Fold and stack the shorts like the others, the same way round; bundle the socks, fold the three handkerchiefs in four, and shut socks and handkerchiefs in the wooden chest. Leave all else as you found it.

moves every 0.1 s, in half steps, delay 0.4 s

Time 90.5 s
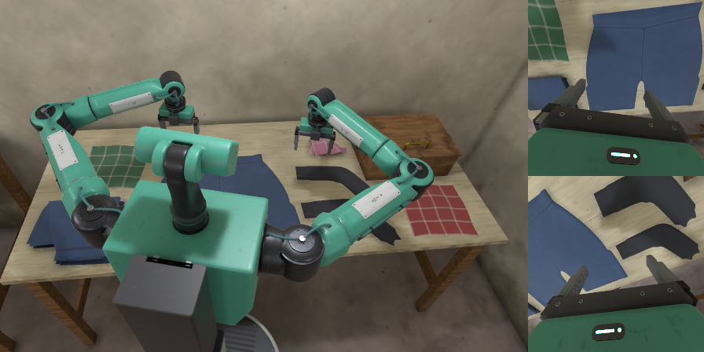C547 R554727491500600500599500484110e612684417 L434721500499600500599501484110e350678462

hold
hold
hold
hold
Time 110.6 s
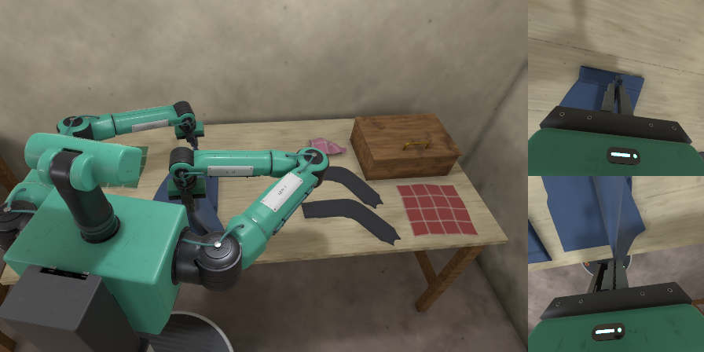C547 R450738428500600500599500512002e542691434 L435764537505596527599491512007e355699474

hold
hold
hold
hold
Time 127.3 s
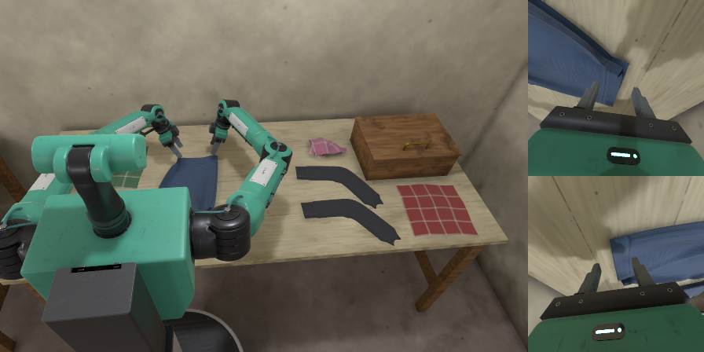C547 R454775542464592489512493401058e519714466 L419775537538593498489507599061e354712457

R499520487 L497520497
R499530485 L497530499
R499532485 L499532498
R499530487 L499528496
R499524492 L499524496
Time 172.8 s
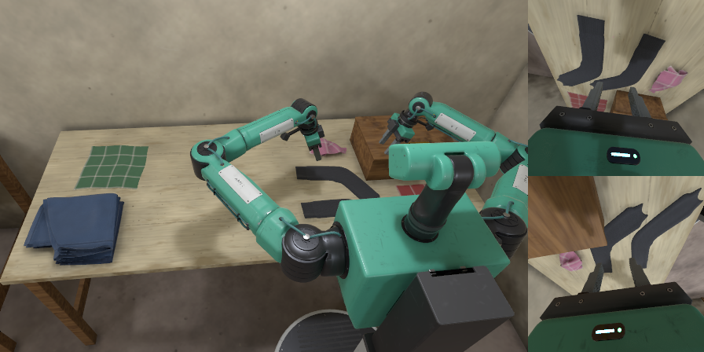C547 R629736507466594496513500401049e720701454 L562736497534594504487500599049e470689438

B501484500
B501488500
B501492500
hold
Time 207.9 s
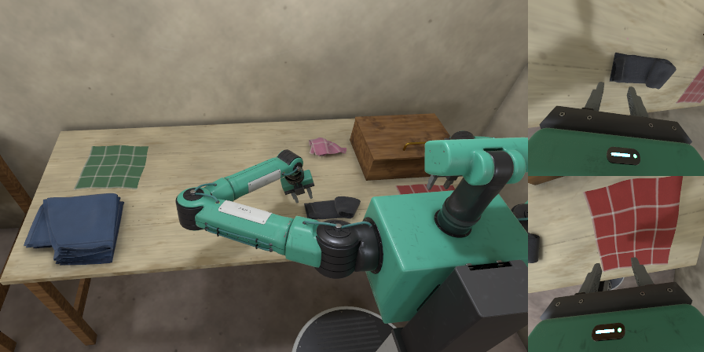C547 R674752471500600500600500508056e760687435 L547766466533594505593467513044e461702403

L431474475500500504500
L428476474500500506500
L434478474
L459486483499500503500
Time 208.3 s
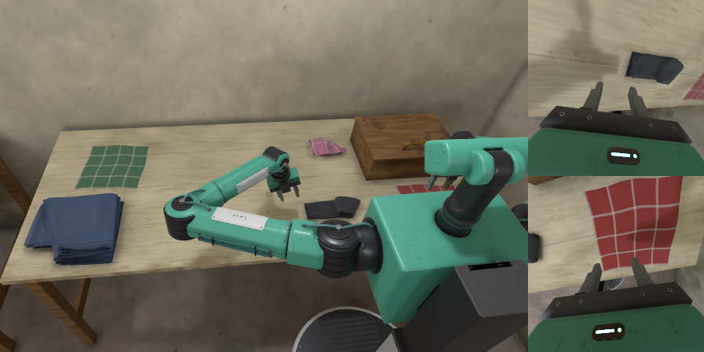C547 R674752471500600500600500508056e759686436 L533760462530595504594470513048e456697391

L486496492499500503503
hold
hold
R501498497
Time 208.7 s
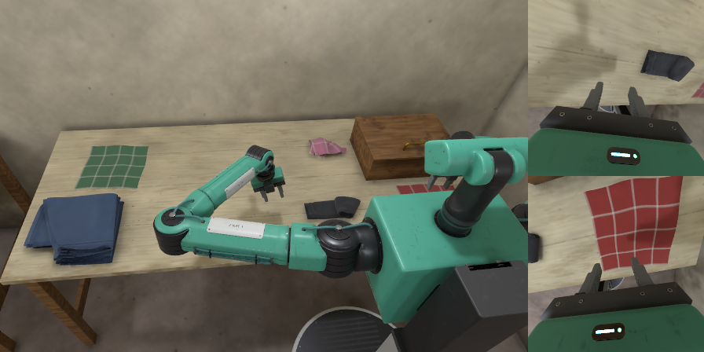C547 R674752471500600500600500508056e759686436 L518755457527596504595473513048e453694378

hold
hold
hold
R463502497500500500497
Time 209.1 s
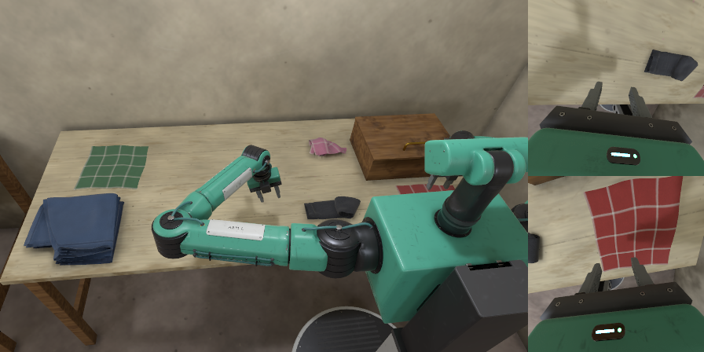C547 R674752471500600500600500508056e759686436 L517754456526597504596474513051e453693376

R421504496500498500500
R405506498
R407506497
R411506496e423500574
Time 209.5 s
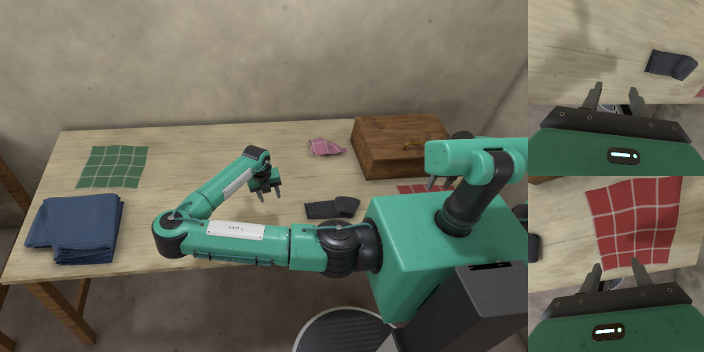C547 R673752471500600500600500508055e759686436 L517754456525597504596474513051e453693376

R412506495500498500500e421498567
R414508494e421502562
R415510496e418510555
R416508498501498502500e414508550
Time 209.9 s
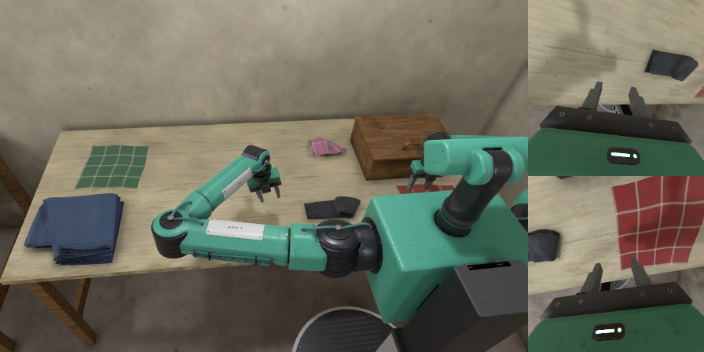C547 R653753470500600500600500509053e746687452 L516755456526597504596474513051e453693377

R418510497501498502497e418510544
R418508497
R419512497
R422512498500498500500
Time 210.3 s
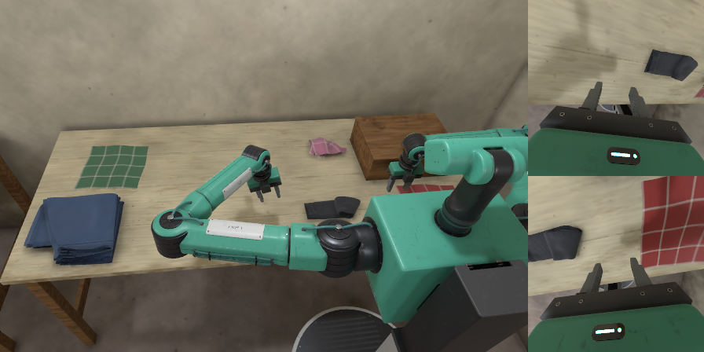C547 R632756470501600500599499511053e723688468 L517755456525597504596474513051e453693376

R425510499
R425510499502498499500
R425512499
R425514499502498499500
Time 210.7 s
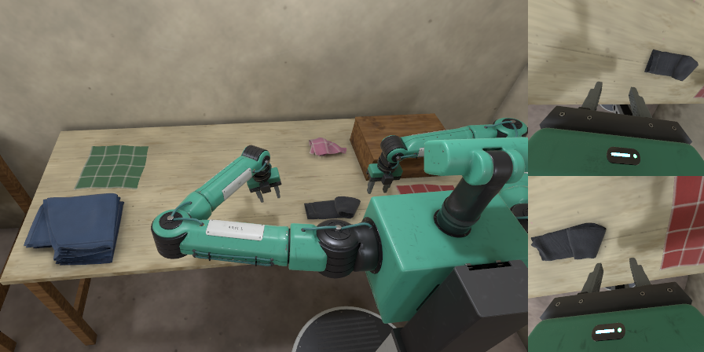C547 R616758469500600500599500511050e710690474 L516754456526597504596474513051e453693376

R426516498
R428516497501500497500
R429516499
R431516499502498499500
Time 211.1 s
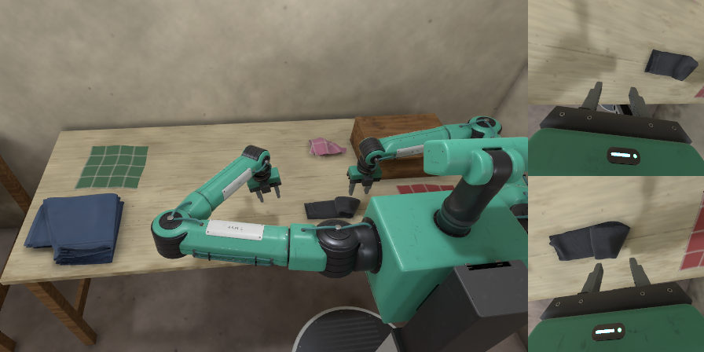C547 R597761469502600500599498513050e687693479 L516754456526597504596474513051e453693376

R432518500502498499500
R432520500
R434520500501500497500
R435520499501498497500
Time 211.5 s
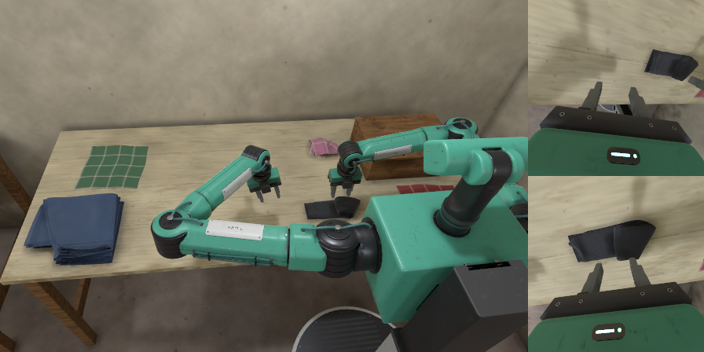C547 R583765469504600500599496513050e674695480 L516754456526597504596474513051e453693376

R435520499
R436520501500500500500
R442520501501500497500
R465512498
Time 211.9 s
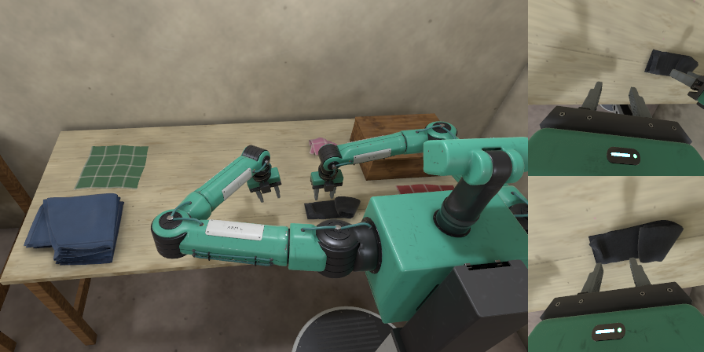C547 R567769470506600501599494514050e658698478 L516754456525597504596474513051e453693377

hold
hold
hold
R502498499
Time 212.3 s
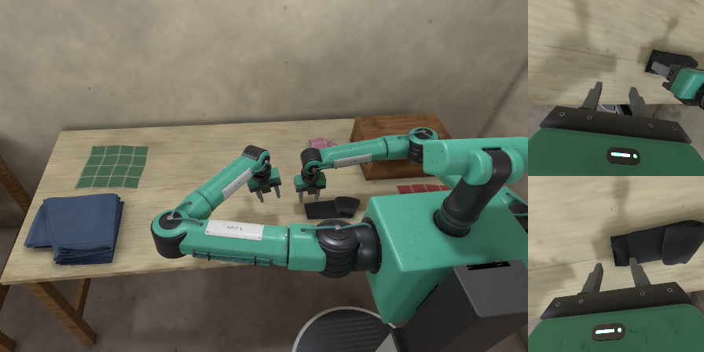C547 R554774470508600501599492514050e643702473 L516754456526597504596474513051e453693377

hold
hold
R504498499
hold
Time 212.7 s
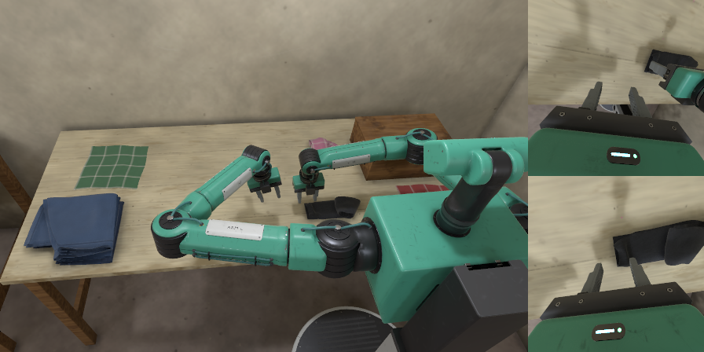C547 R554774470507600501599493514050e641702473 L517754456525597504596474513051e453693377

hold
hold
R509516496
R517532494
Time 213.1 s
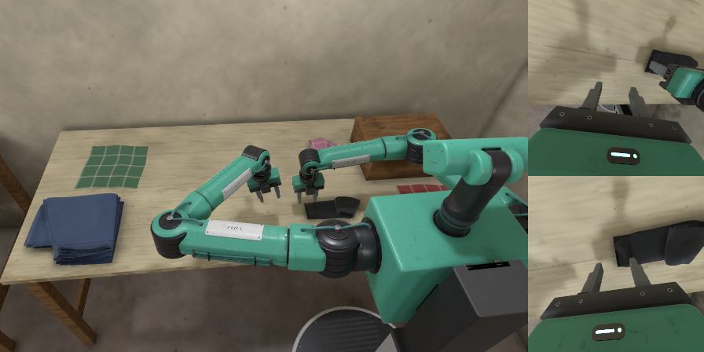C547 R554774470507600501599493514050e641702473 L516754456526597504596474513051e453693377

R519538493
R518534495
R513530495
R507526495
R503524497
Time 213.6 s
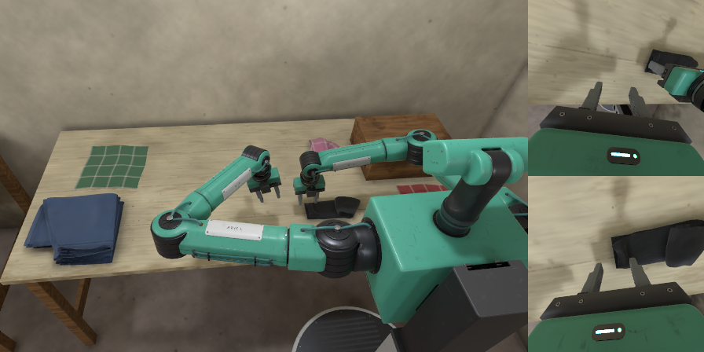C547 R556779469507600501599493514050e643705473 L516754456526597504596474513051e453693377

R504522499
R504520499
R502518499
R501514497
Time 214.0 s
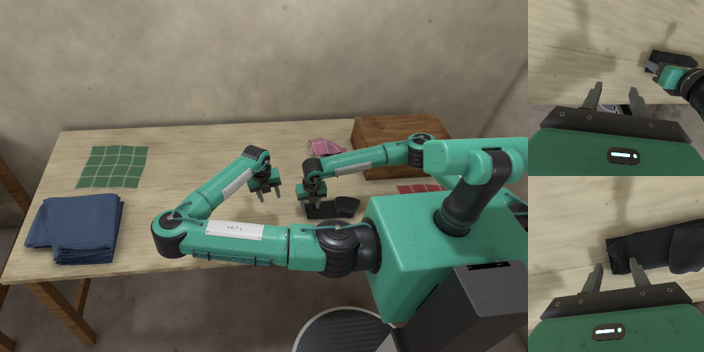C547 R558786469507600501599493514050e644708473 L516754456526597504596474513051e453693377

R501512497
hold
R502508499
hold
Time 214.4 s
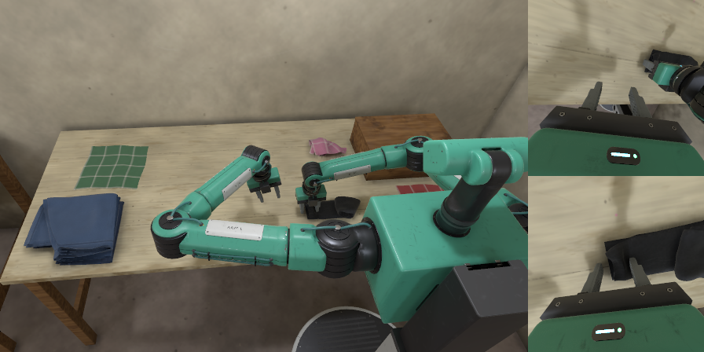C547 R558790469507600501599493514050e644710472 L516754456526597504596474513051e453693377

hold
R506508500500500500493
R511508500500500500486
R513508501
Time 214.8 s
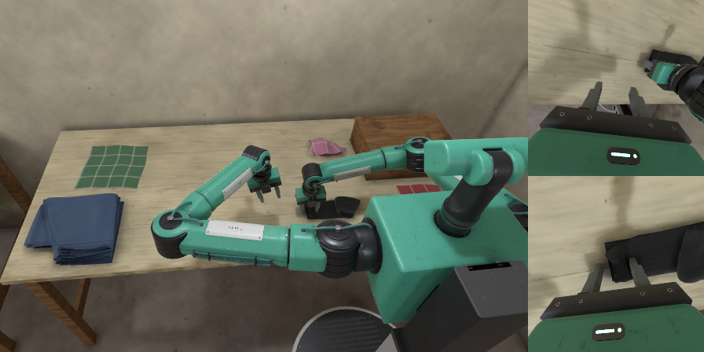C547 R558791469507600501599493514050e644711472 L517754456525597504596474513051e453693377

R513508499502500499493
R515508501
R513508501500500500492
R513508501
R511508500500500500494
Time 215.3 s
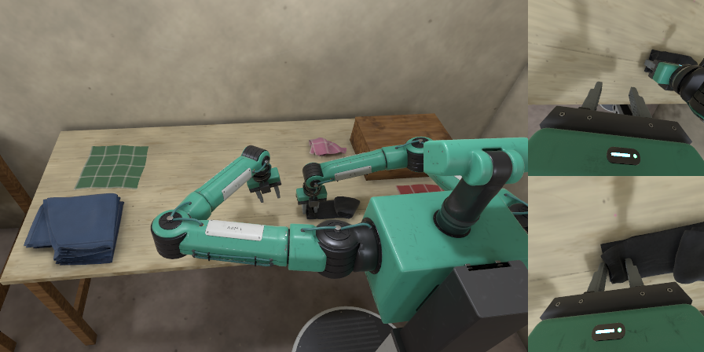C547 R558791469506600501599493514035e645711472 L516754456526597504596474513051e453693377

R511508500
R511508500500500500494
R511508500
R509510501
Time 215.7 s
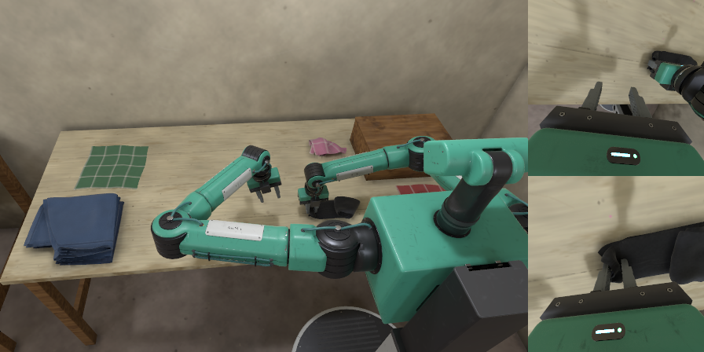C547 R560791469507600502599493514020e646710473 L517754456526597504596474513051e453693377

R509510501
R511508500
R511502500
R511494500
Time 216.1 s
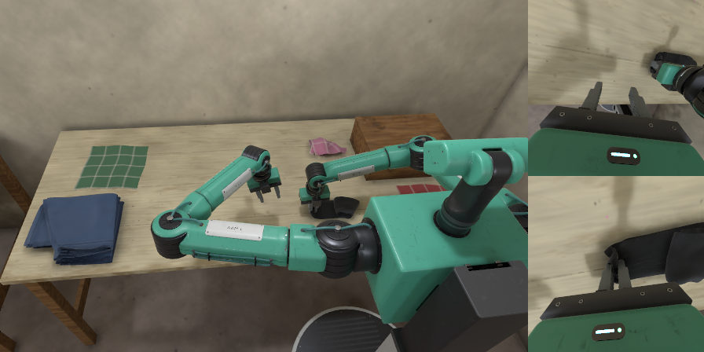C547 R561791469507600502599493514009e647710473 L516754456526597504596474513051e453693377

R511482500500500504500
R511472500499500509495
R515464501498500511500
R519462499498500511500
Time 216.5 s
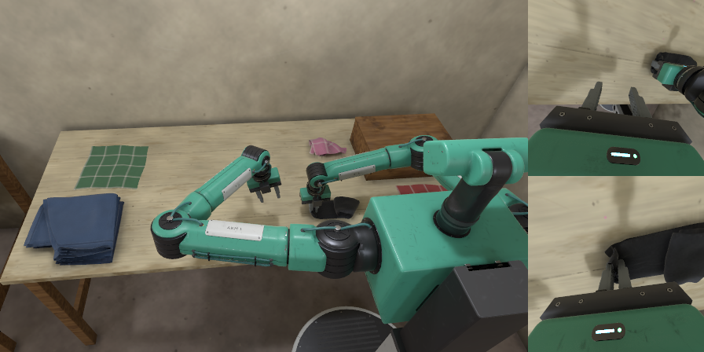C547 R562791470507600502599493515008e648710474 L516754456526597504596474513051e453693377

R523464500498500511500
R527466503498500511500
R529468504496500519500
R531472503497500525500
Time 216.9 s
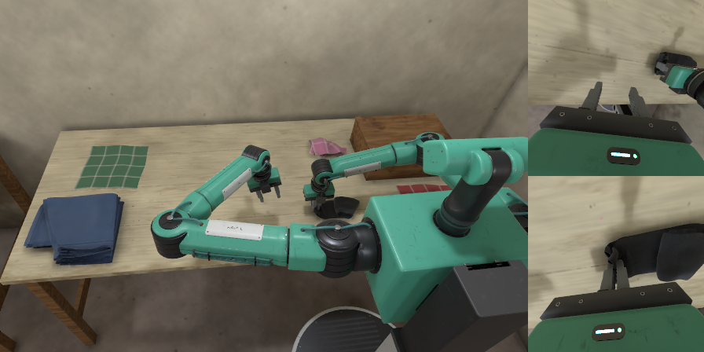C547 R565785470501600500599499515004e656707476 L517754456526597504596474513051e453693377

R537476503496500529500
R542476503494500530500
R545480504496500529500
R543484505496500529500
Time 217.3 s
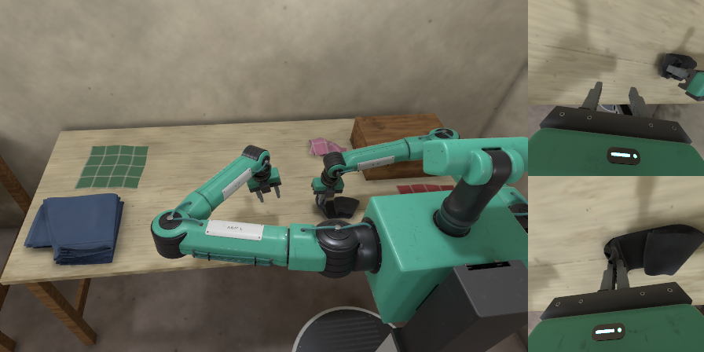C547 R570778471491600499599509515004e666705478 L516754456526597504596474513051e453693377

R540494504494500530500
R538500505495500532500
R540506504497500531500
R538508505497500531500
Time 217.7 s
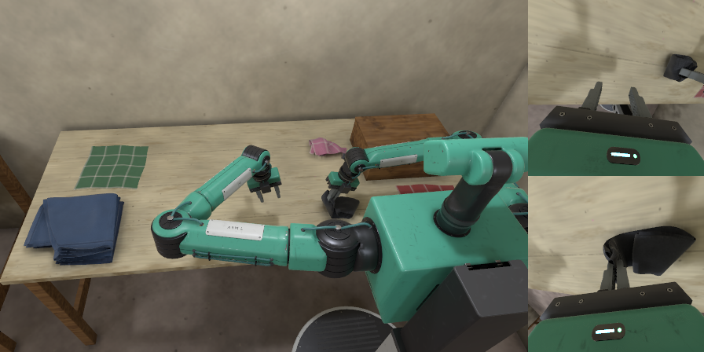C547 R578773472470595496594530514004e687707478 L517754456526597504596474513051e453693376

R533512502495500532500
R531514503494500530500
R529514504497500525500
R527518503498500522500
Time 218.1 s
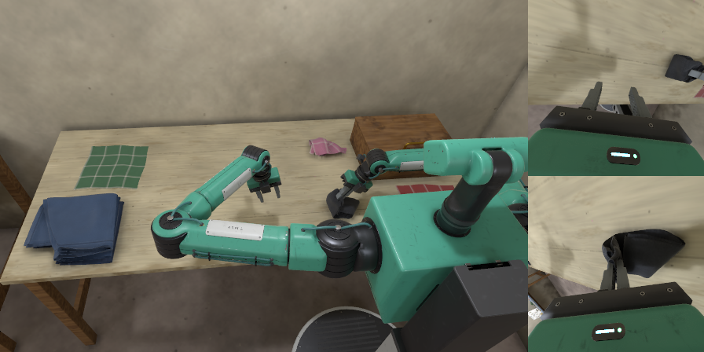C547 R586773473450586493585551513004e706714472 L516754456526597504596474513051e453693376

R522520502497500520500
R520520503498500518500e527522475
R511514502500500511500
hold
